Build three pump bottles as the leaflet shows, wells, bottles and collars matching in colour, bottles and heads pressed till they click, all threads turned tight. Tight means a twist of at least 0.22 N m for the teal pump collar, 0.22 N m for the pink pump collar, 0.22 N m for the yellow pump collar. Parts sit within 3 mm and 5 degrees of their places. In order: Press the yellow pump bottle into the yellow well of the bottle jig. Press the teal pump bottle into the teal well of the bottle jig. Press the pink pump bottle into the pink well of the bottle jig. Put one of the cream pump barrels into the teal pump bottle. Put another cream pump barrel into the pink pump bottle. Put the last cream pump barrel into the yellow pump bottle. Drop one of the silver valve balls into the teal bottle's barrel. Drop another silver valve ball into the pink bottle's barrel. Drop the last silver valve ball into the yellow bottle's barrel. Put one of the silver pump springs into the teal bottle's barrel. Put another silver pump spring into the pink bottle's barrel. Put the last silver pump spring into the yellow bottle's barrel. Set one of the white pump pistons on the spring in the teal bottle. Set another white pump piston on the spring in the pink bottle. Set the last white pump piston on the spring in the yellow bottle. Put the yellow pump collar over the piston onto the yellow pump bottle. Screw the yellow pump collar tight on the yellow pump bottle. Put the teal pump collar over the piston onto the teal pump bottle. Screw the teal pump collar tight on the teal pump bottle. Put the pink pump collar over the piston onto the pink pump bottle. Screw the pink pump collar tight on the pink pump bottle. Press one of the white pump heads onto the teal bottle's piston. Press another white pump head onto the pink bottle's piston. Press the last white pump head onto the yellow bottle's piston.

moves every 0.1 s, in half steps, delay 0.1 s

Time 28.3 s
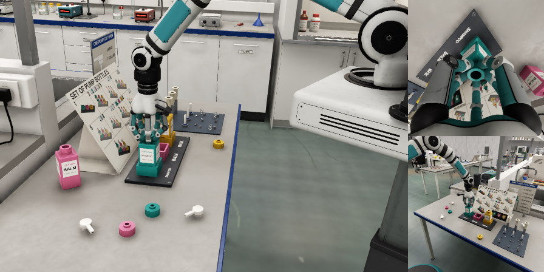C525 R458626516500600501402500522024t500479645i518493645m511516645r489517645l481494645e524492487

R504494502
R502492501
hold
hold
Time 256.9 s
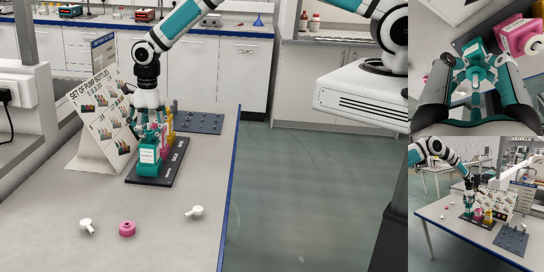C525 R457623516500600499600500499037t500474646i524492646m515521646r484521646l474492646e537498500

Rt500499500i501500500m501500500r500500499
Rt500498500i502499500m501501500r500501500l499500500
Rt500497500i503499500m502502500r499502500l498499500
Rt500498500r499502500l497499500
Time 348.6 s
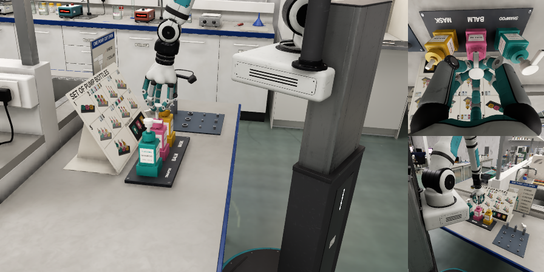C525 R462610544486599502412488454024t500481645i519494645m512516646r488516645l482494645e520459540

R500502500498500483500i464513470m474469467l536513470
R502502501498500487500
hold
hold
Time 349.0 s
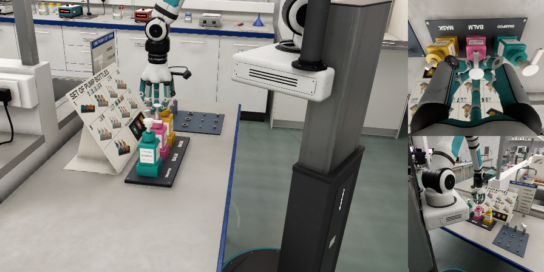C525 R461610543498600500411498454024t500481645i519494645m512517646r488516645l482494645e517462541

hold
R504506502r526469467l537512469
R502512501
R503516499
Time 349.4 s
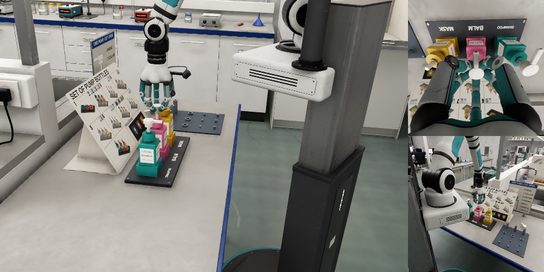C525 R461611544499600500411499454024t500481645i519494645m512517646r488516645l482494645e517462541

R504520500
R504520500i463513469
Rm473468466r526469466
R504506502t500528480i462512468m476467467r523467468l538512467
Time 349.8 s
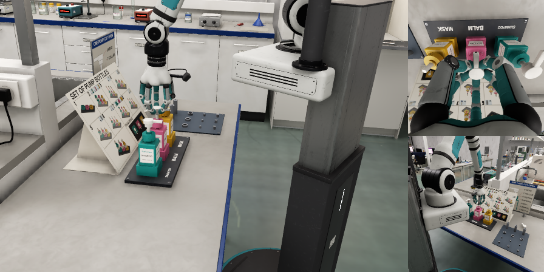C525 R461613543499600500411499454024t500481645i519494645m512517646r488516645l482494645e515463541

R504498502r523467467
R504492502
R504490502r524468467
R504490500
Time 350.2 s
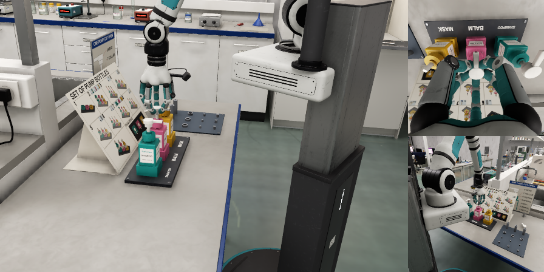C525 R461612544499600500411500454024t500481645i519494645m512516646r488516645l482494645e516463541

hold
hold
R502502501500498500500
R502508501
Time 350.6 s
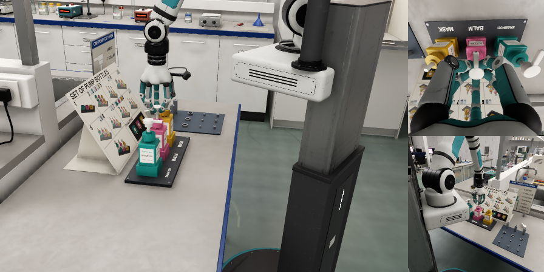C525 R461612544499600500411499454024t500481645i519494645m512516646r488516645l482494645e516462541

hold
R503498499t500522486i470510478m480474477r519474478l531510477
Rt500508496i488504494m492490494r507490494l512504494
Rt500499500i499500500m500499500r500500501l501500500
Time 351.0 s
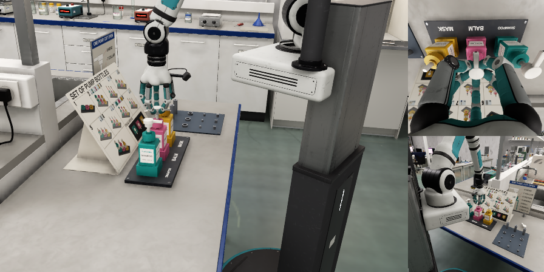C525 R461612543500600500411500453024t500481645i519494645m512516646r488516645l482494645e516463541

R504498502i501500500m501500500r500501500l499500500
Rt500500499
Rt500500499i500500499m500500499r500500499l500500499
Rt500498499i502499499m501502499r499501499l498499499
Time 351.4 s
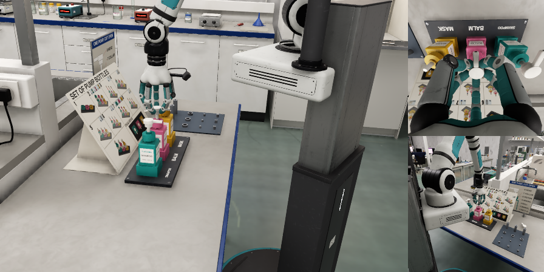C525 R461612544499600500411500453029t500479646i521493646m514518647r487518646l480494646e516463541

Rt500493501i506498500m503506500r496505500l493497500
Rt500492501i508497500m504507500r495507500l492497500
Ri505498501m503504501r496505501l494498501
Rt500498501r498502501
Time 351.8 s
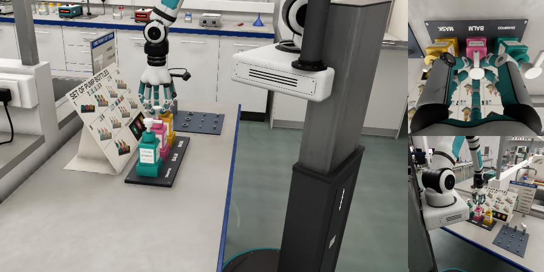C525 R461612544500600500411500453036t500474646i525492646m516521646r485521646l476492646e516463541

hold
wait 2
R503492499
R503468499
R503446506500498500500
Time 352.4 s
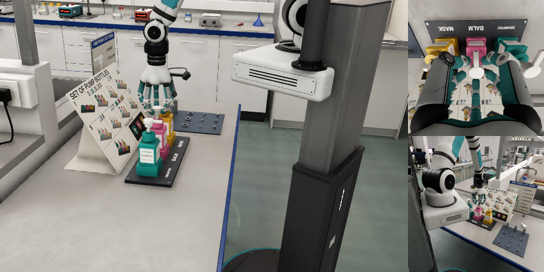C525 R461611543500600500411500453044t500470647i529491646m518524647r482524647l472491646e516463541

R500444534500486500500
R494456565500472500500
R489482587500466500500
R485508599500466500500
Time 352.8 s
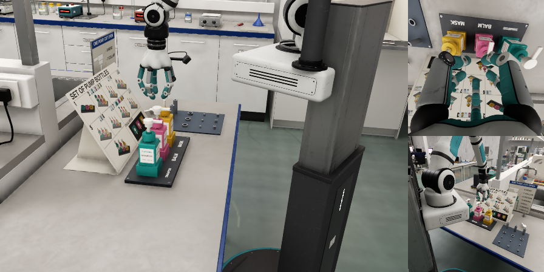C525 R460601551499600500417499444044t500471647i529491646m518524647r482524647l472491646e523458544

R486522602500464500500
R487528600502464501500
R488530598502464501500
R488532598502464501500
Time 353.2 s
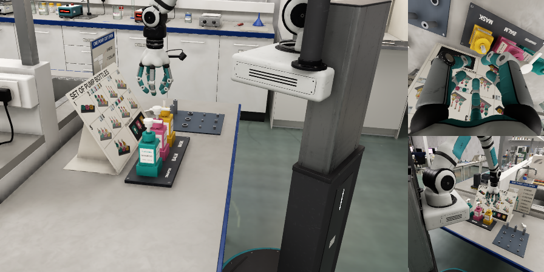C525 R456606576500600499438499422044t500471647i529491646m518524647r482524647l472491646e518463555

R488534598502464501500
R488534598502464501500
R486532597502464501500
R486532597502464501500
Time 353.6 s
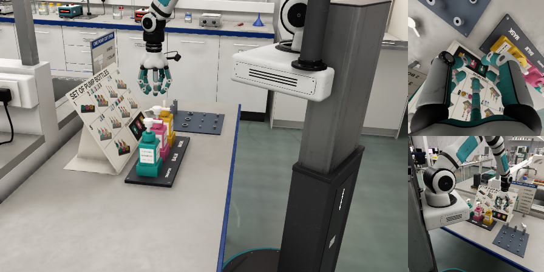C525 R453613595500600499459499409044t500471647i529491646m518524647r482524647l472491646e513472567

R488532598502464501500
R488534598502464501500
R488534598502464501500
R488536598502466501500
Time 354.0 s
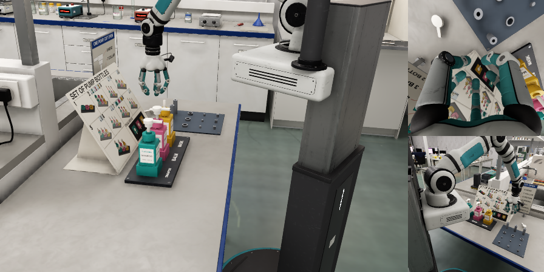C525 R449622620500600499489499401044t500471647i529491646m518524647r482524647l472491646e509485579

R487538595502466501500
R489542592502464501500
R489550587502464501500
R490556578502466501500
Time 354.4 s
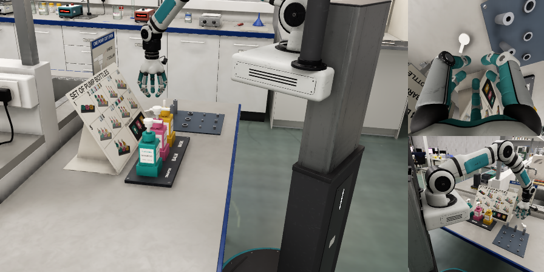C525 R445631641501600499517499401044t500471647i529491646m518524647r482524647l472491646e507501590

R493554555502472501500
R497546530503480504500
R501526512503490504500
hold
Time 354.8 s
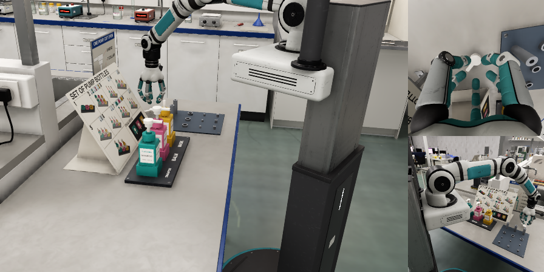C525 R444643652500600500535500406044t500471647i529491646m518524647r482524647l472491646e506520596

hold
R501498498500500500500
hold
R503508499
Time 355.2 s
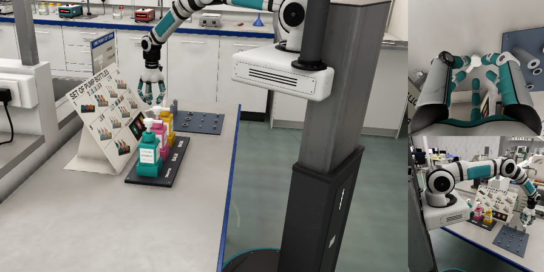C525 R443643652500600500536500407044t500471647i528491646m518524647r482524647l472491646e506521597

R503522499
R501532498500498500500
R501534498
R503532499500500500500
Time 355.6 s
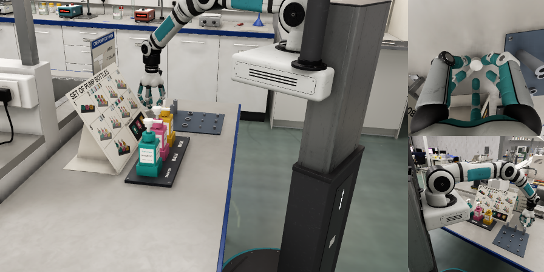C525 R443649651500600500537500407044t500471647i529491646m518524647r482524647l472491646e506525597

R503530499
R503522499
hold
R503500499
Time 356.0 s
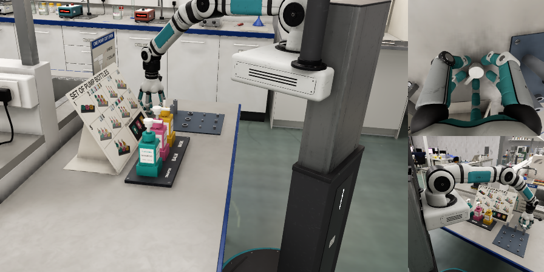C525 R443655651500600500536500407044t500471647i529491646m518524647r482524647l472491646e506532597

Rt500502500i499501500m498498500r502498500l501501500
Rt500506500i496502500m496495500r504495500l504502500
Rt500509500i492503500m494493500r505493500l508503500
Rt500505500i490503500m496495500r503495500l510503500
Rt500506500i495501500m496495500r504495500l505501500
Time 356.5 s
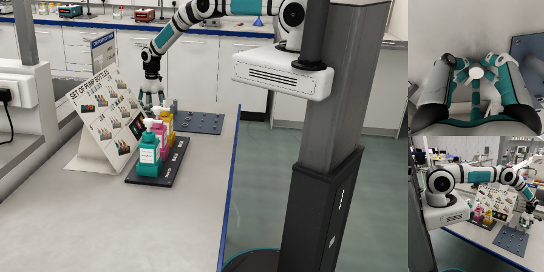C525 R443655651500600500536500407037t500474647i526492646m516521647r484521647l474492646e506532597

Rt500501500i495501500m499499500r503496500l505501500
Rt500512494i484505491m490485490r510486491l515505491
Rt500521486i472509480m482474479r518476479l528509480
Rt500517490i477508485m486480485r514481485l522507486
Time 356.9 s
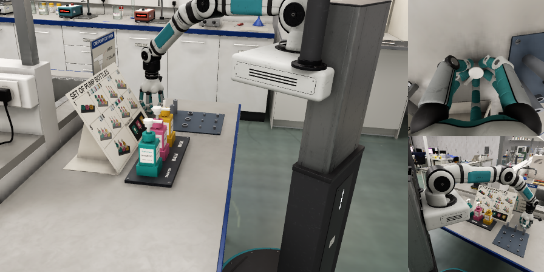C525 R443655651500600500536500407026t500479647i520493647m513518647r487517648l480494647e506532597

Rt500515492i480507487m487481487r513483487l519506488
Rt500516491i478508486m486480485r514482486l520507487
Ri477508485m486479484r514481485l521507486
hold
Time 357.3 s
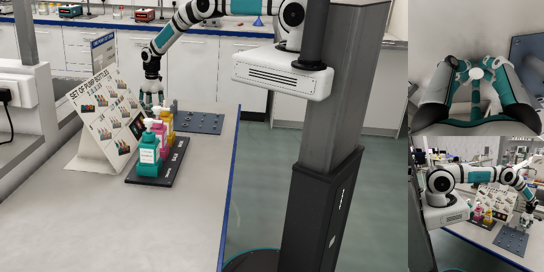C525 R443655651500600500536500407025t500480646i520493646m512517646r488516646l481494646e506532597

R503494499500504500500m486479485
R504472493500522500500t500517490l522507486
R505448487499542502500
R509438475499560502500t500519489i475509483m485477483r516479484l524508485
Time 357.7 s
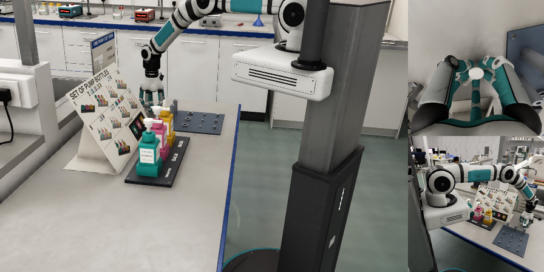C525 R444653651500600500529500404025t500480646i520493646m512517646r488516646l481494646e505529597

R514442462497570501500t500521487i471510479m483474479r518476480l527509481
R514446453497574501500t500523485i469511476m481472476r519474477l530510478
R513450450497576501500t500524484i468512475m480471475r520473476l531510477
R515454447497576501500
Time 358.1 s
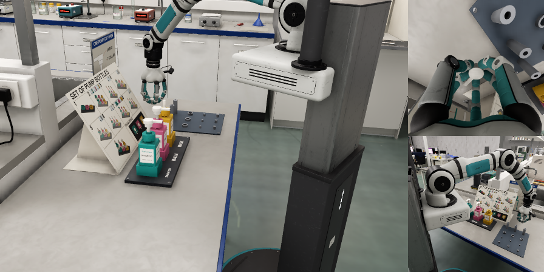C525 R446639642498600499472499404024t500481646i519494646m512517646r488516646l481494645e506511594

R516456445497576501500t500524484i467511475m480470474r521472475l532511476
R516456445499576502500t500525484i467511474m480469473r522472474l532511475
R516458445499576502500
R515460442499576502500i466512473
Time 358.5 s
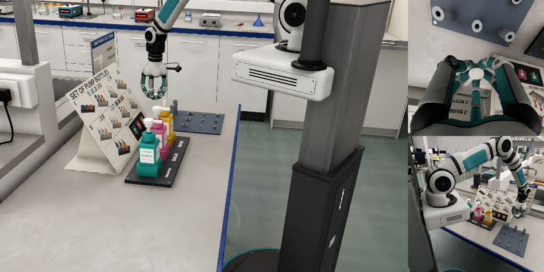C525 R449629630496600500423497436024t500481646i519494646m512517646r488516646l482494645e508495587

R517460443499576502500
R518460441499576502500
R518462441499576502500
R515462442500576500500
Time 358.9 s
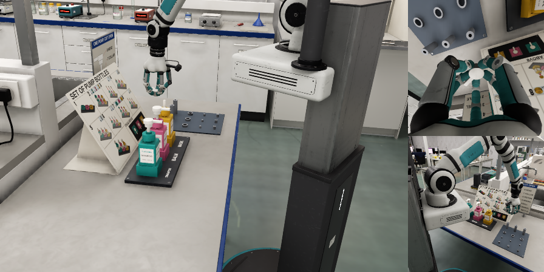C525 R452622618495600502402496482024t500481646i519494646m512517646r488516646l482494645e511482579

R515462442500576500500
R515462442500576500500
R517462443502576501500
R517462443502576501500
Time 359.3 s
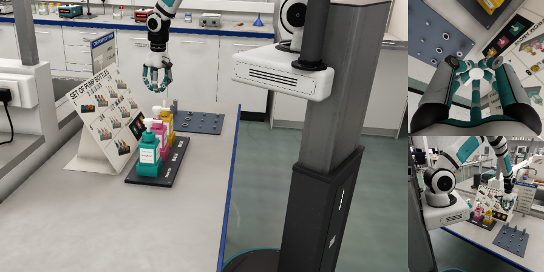C525 R455614605497600505408495539024t500481646i519494646m512517646r488516646l482494645e514473570

R516462441500576500500
R516462441500576500500
R518464441502576501500
R518466441502576501500
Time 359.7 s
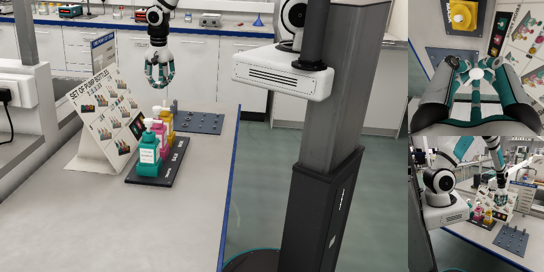C525 R459605591501600508451493587024t500481646i519494646m512517646r488516646l482494645e518465561

R516466441500576500500
R517472439501576498500
R520482438501576498500i467513473m481468473l532510476
R519500449500570500500
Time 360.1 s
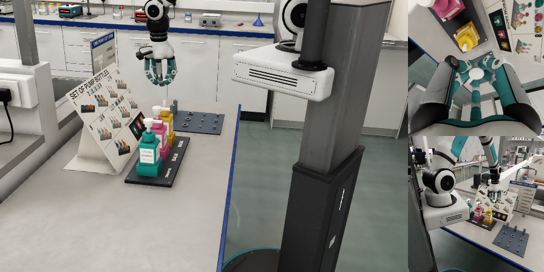C525 R462599579505600508500492600024t500481646i519494646m512517646r488516646l482494645e523459554

R517516464498560499500
R509516482498536499500
hold
R503498499500502500500t500522486i469512476m482471476r519474477l529510479
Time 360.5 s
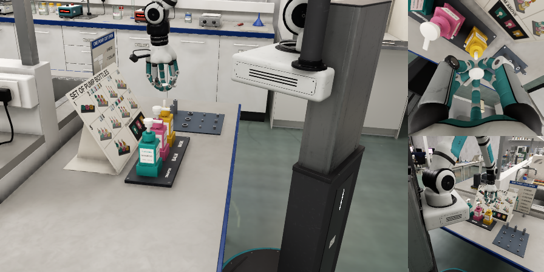C525 R465601570508600505542492591024t500481646i519494646m512517646r488516646l482494645e522459551

Rt500517490i475510483m487476483r516479484l522507486
R504498500
R504502500
R500514500503498495500t500518490i475511482m486475482r516479483l523508485
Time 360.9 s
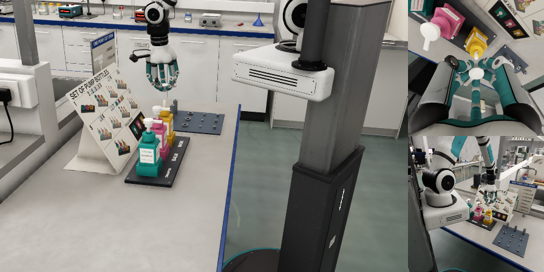C525 R465601570509599505543492590024t500480646i520494646m512517646r488516646l481494645e522459551

R496528498506498489500
R495532497507498488500
R499528497506500489500
R503522499
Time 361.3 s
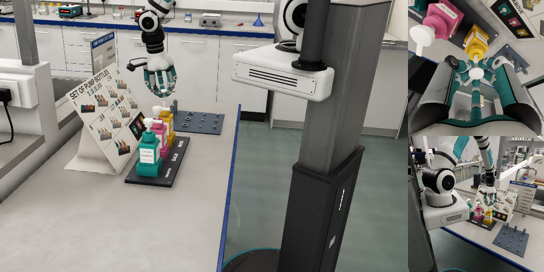C525 R464607570516598509540485590024t500480646i520494646m512517646r488516646l481494645e516464551

R504516500
R505508503
R507502504499500502500
R510500503495500509500
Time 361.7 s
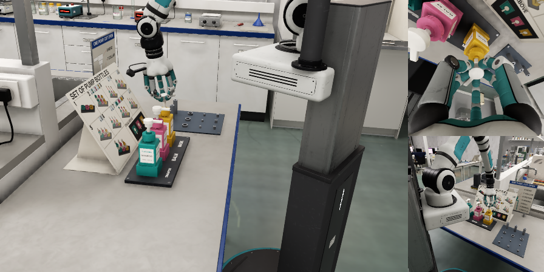C525 R464610570517598510541484590024t500480646i520494646m512517646r488516646l481494645e513467551

R510500503491500516500
R510502503491500518500t500520488i472512480m484473480r518477481l526508483
R508502502491500518500t500523486i469513476m482471476r519474477l529509480
R506502501492500514500t500525484i466514473m481468473r521472474l532510477
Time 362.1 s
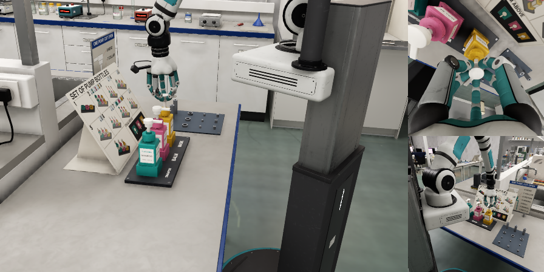C525 R465610570508600505542492591024t500480646i520494646m512517646r488516646l482494645e516464553

R504502502494500511500
hold
Rl531510477
hold
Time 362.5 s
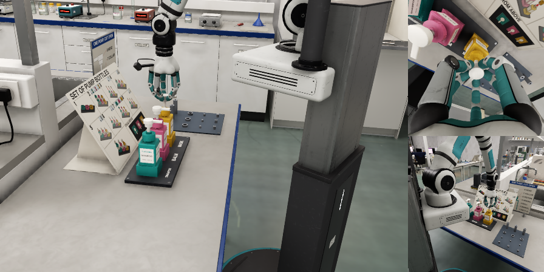C525 R465611570500600500542500591024t500481646i520494646m512517646r488516646l482494645e518463554

hold
R504508500500504500500
R504514500500506500500
R504518500500504500500
R504520500
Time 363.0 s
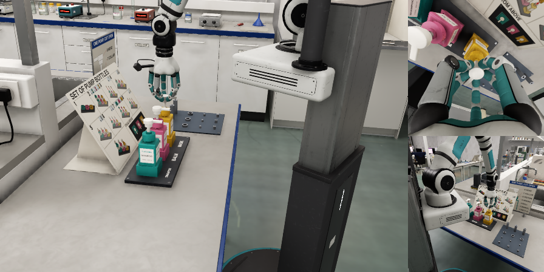C525 R465611570500600501544500590024t500481646i520494646m512517646r488516646l482494645e518463554

R504520500i466514471m480468472
Rt500525483i466511473m478470472r521471473l533511474
R504506500
R504500500t500526482i465511472m478469471l534511473
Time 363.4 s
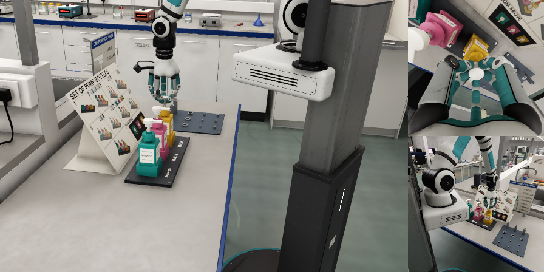C525 R465613570500600501545500590024t500481645i519494645m512517646r488516645l482494645e517464555

R503494499t500527482r522470471l534511472
R503490499i464512471m478468470l535511472
Rt500522486i470510478m481473477r519474478l529509479
Rt500519489i474509482m483476481r517478482l525508483
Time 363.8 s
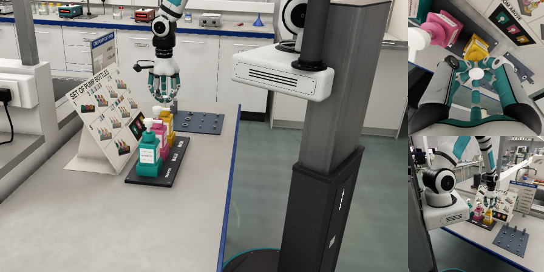C525 R465612570500600500545500590024t500481645i519494645m512517646r488516645l482494645e518463554

hold
hold
R504504500500496500500
R504510500500494500500
Ri474509483m484476482
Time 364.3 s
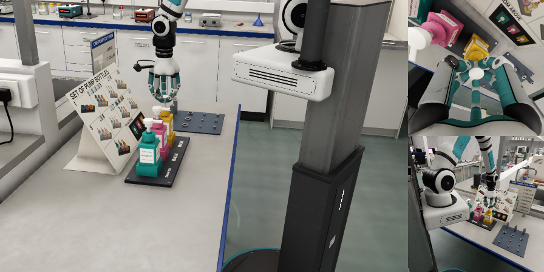C525 R465612570500600500544499590024t500480646i519493646m512517646r488516646l482494645e518463554

R504500500500498500500t500515492i480507488m487482487r513483488l519507488
Rt500505498i493502497m495493497r505494497l507502497
Rt500499500i499500500m499500500r501500500l501500500
Ri501500500m500500499r500500499l499500500
